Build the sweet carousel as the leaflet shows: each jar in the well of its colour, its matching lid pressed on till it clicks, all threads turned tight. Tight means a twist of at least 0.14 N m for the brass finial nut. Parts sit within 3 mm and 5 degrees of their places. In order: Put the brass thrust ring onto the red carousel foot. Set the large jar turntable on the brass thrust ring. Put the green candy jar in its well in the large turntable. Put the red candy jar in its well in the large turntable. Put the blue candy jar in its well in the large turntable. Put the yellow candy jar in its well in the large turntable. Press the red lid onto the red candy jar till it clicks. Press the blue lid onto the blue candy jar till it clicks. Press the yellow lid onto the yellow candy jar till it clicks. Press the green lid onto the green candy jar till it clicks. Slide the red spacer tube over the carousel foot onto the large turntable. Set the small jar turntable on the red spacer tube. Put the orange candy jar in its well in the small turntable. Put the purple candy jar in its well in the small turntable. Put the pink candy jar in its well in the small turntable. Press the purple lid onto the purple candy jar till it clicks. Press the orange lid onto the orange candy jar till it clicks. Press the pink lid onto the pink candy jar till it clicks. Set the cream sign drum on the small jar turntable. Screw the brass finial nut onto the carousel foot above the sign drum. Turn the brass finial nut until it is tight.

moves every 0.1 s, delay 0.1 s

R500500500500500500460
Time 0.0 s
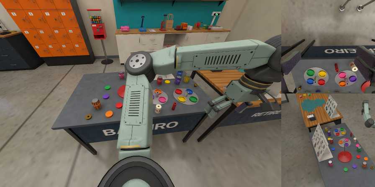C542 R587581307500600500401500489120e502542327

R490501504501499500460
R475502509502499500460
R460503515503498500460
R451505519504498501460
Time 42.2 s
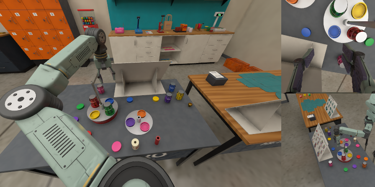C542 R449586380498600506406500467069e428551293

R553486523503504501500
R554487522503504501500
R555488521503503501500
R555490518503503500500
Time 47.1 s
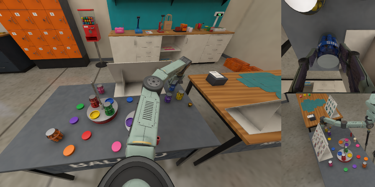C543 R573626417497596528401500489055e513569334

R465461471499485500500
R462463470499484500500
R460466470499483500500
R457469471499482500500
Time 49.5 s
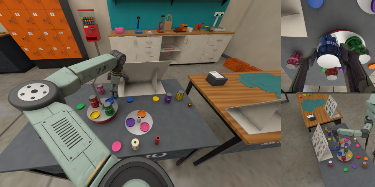C542 R450610374473596496517500401055e429550294

R479507496500492501500
hold
hold
hold
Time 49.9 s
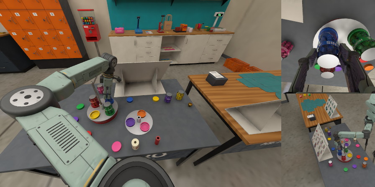C542 R441614372474596492530501405055e427552291

R501506501
R501512501
R501514500
R501512500
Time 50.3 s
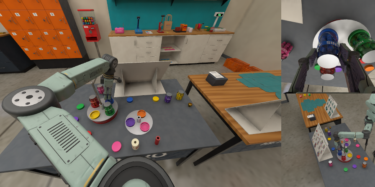C542 R441616372473596492530500405055e427553292

R501507500
hold
hold
R500499500500500499500
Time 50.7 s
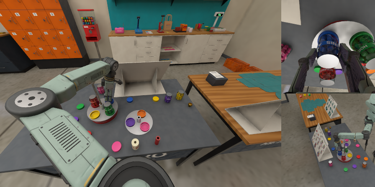C542 R441619372473596492530501405055e426555292

hold
hold
R501500500500500500514
hold
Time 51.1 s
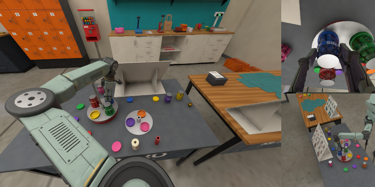C542 R441619372474596492530500405055e426555292

hold
hold
hold
hold
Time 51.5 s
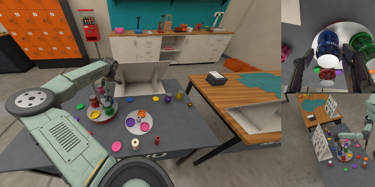C542 R441619372474596492530500405069e426555292

R500498500
R504484501
R511470503
R528469506501499499500
R544480507501497497500
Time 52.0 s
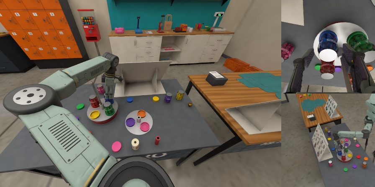C542 R444611373474596492530500405069e428552293

R555490508501495496500
R558497507501495495500
R560500507501495495500
R560502507502495495500
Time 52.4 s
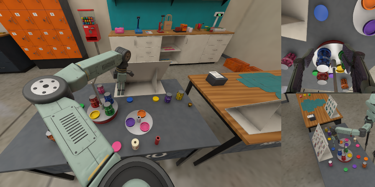C542 R467608376480598493536500407069e434550300

R559502508502495495500
R558502507502495495500
R559502508502495495500
R559503508503495495500
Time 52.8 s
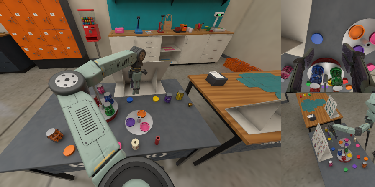C542 R491608379487599494543500410069e443551310

R560503508503495494500
R559502507503494495500
R559502507503495495500
R559502507503495495500
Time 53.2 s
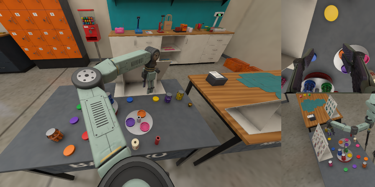C542 R515609382494600497550500413069e454552319

R560503508503495495500
R560503508503495495500
R559502508503495495500
R559502508503495495500
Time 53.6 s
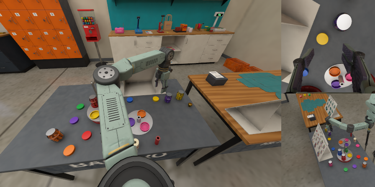C542 R540611386501600500556500417069e469554326

R559503508504495495500
R558504508504495496500
R559506508504495496500
R557509508504495496500
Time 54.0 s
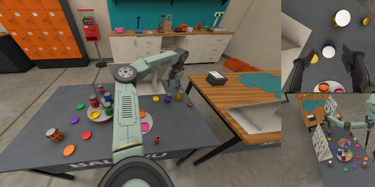C542 R564612389506600505562500421069e486556331

R546515507503496496500
R533517506502497497500
R517513504
hold
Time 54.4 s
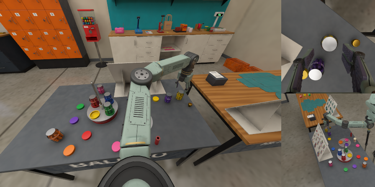C542 R582618392510599508566500425069e501560333

hold
hold
hold
hold
R502509501501500500500
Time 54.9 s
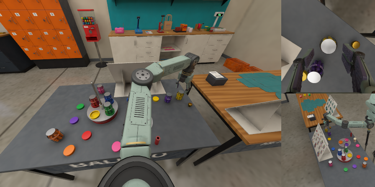C542 R582618392510599509566500425069e502561334

R504518503
R505526503
R504527503
R503524502
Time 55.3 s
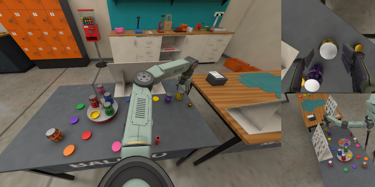C542 R583626393510599509566500425069e503564334

R502517501500500499460
R501509501500500499460
R499504501500500500460
R499501501500500500460
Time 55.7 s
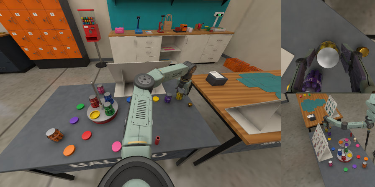C542 R584632393511599509566500425059e504568335

R500500500500500500460
R500500500501500500490
R500500500501500500490
R500500500500500500490
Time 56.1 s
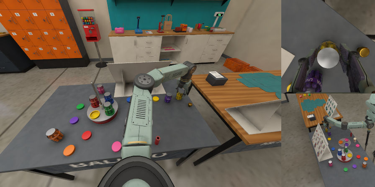C542 R584632393511599510566500425055e504568335

R499498500
R498484498
R494466495500501500500
R487451490500502500500
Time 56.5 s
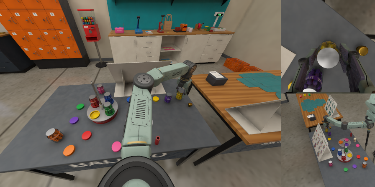C543 R583628393511599510566500425055e503567334

R479449485500502500500
R470454481500502500500
R463460476499503500500
R457466473499504500500
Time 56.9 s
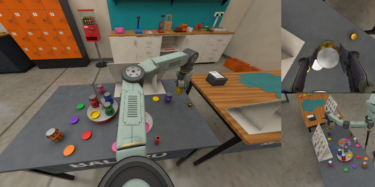C542 R574609386511599510563501423055e493556332

R455473471499504501500
R453480470499504501500e451490483
R451483469499504500500
R449485469499504500500
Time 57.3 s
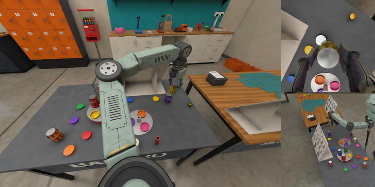C542 R555598374511599510559501419055e473549326

R451486469499504500500
R451486469499504501500
R450486469499504501500
R449486469499504500500
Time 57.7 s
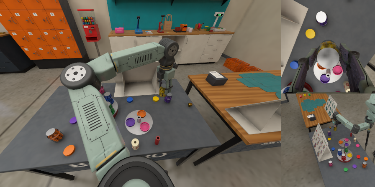C542 R535592361512599509554501416055e452546315

R450486469499504500500
R449486468499504500500
R451486469499504500500
R450486469499504500500
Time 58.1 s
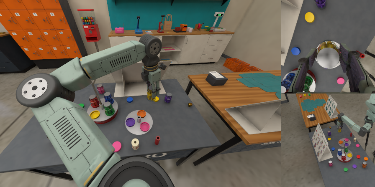C542 R515587349513599508549501413055e435547299

R449486469499504500500
R449488471499504500500
R449489473499504501500e476507452
R445492476499504501500e479504447
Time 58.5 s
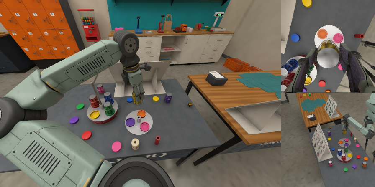C542 R494581336513599508544501410055e421551281

R444496480499504500500e484500445
R442502486499504500500e488500447
R441507492499504500500e493497450
R442512500500504500500e495504465
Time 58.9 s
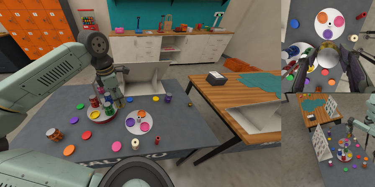C542 R471581329513599506539500408055e414552259

R445515505500503500500e496506474
R467511505500502501500e498504488
R488504502e500499495
R499500501
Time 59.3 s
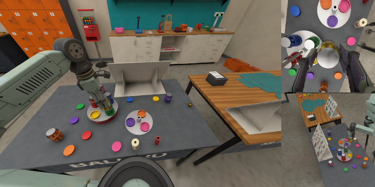C542 R454586330514599505535500406055e413554247

hold
R497502502
R480510507500501500500
R462520514500502500500e498507497
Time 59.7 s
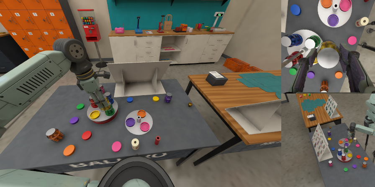C542 R452586330513599505535500406055e413554247

R452528518500503499500e499504497
R453530518501503500500
R456535517501502501500
R461540515501502501500
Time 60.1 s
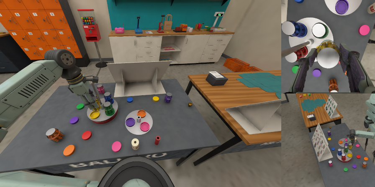C542 R434598337514599505531500405055e412557247

R472541511
R485535506
R494521503
hold
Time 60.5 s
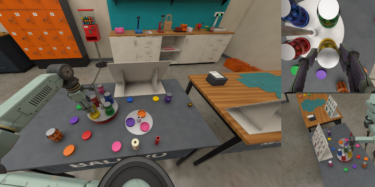C542 R424613341514599505530500405055e410566249

R500500500
hold
R501500500
R500505500
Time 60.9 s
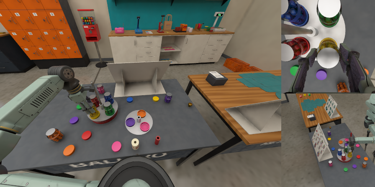C542 R423614341514599505530501405055e410567249

R500511500
R500513500
R500511499
R500506499
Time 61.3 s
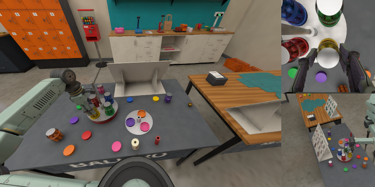C542 R424618341514599505530501405055e410569249

R500502500
hold
hold
R500501500500500500513
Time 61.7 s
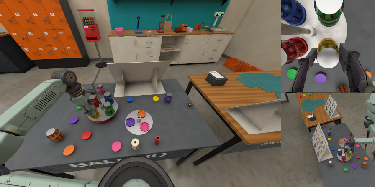C542 R423619341514599505530500405055e410570249

hold
hold
hold
hold
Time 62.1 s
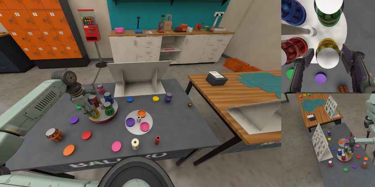C542 R423619341514599505530500405068e410570249

hold
R499492500
R497477499
R488471495500501501500
R475478489499502502500
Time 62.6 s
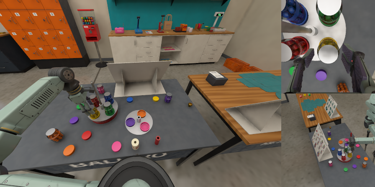C542 R423614341513599505530501404068e410568249

R467496481499502503500
R469513472499503504500
R481525463499504505500
R499530459498504505500
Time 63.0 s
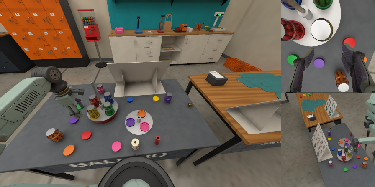C542 R411614332509600503526501403068e410566242

R514530459498504505500
R520532460498504505500
R517532468499503504500
R512532478
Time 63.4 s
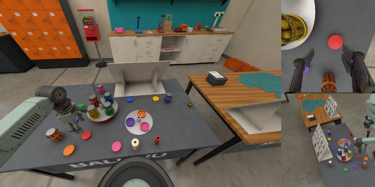C542 R416627315502600501520501402068e412571226

R507523489500501501500
R503512495
hold
hold
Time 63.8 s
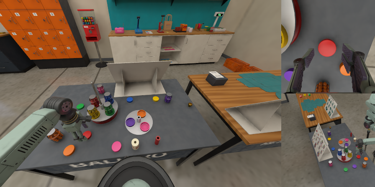C542 R418634311500600501519501402068e413575220

hold
hold
R499511502499500500500
R497521503
R498524503
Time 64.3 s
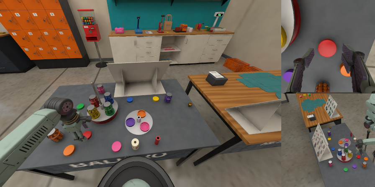C542 R418637311500600500519500402068e413575221

R499518501500499500460
R500511500500499500460
R500505500500500500460
R500502500500500500460
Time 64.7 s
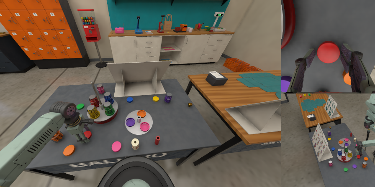C542 R417644312500600500520500402060e412579222

R500500500500500500460
R500500499500500500490
R500500499500500500490
R500500500500500500490
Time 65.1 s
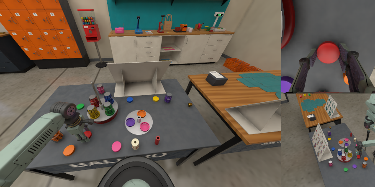C542 R418644312500600500520500402052e412579221

R500498500
R500485500
R500469500
R500455501
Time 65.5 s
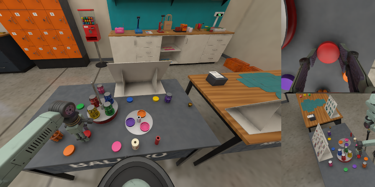C542 R418640311500600500520500402052e412578221

R500449503
R500446510
R500448518
R499453529
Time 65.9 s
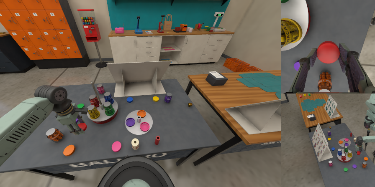C542 R418619314500600500520500402052e413568223

R499459537
R499466543
R499470546
R499475548
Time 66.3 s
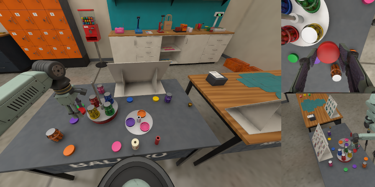C542 R417603330501600499520499402052e412558238

R499479550
R499486553
R499494553
R499509550
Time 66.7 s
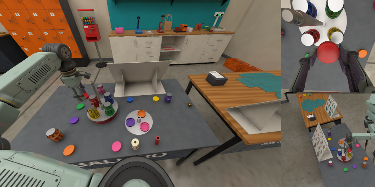C542 R417595350501600499520499402052e414553260

R499523542
R499533527
R499532512
R500522502
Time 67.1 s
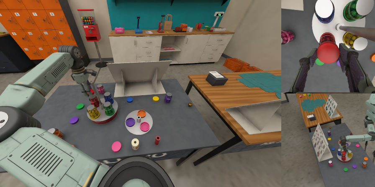C543 R416604365501600499520499402052e418556276

R500509500
hold
hold
R500507500
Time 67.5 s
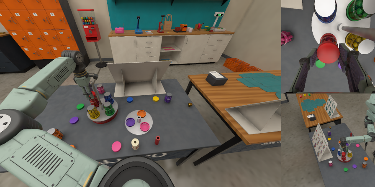C542 R416608365500600500520500402052e417559276

R500514499
R500518499
R500515500
R500513500
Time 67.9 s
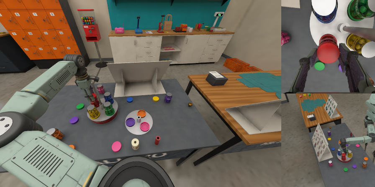C542 R417613365500600500520500402052e416561275

R501516500
R501516500
hold
hold
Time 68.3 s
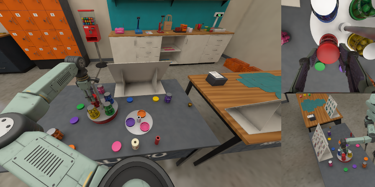C542 R416614366500600501520501402052e416563276

R501507499
R501501499
R501496499
R502492499
R501493499
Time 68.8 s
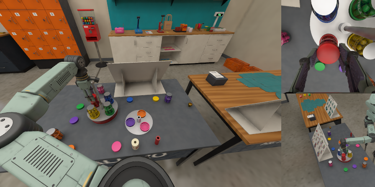C542 R416613365500600500520500402052e416562275

hold
hold
R501500500
R501502500499500500514
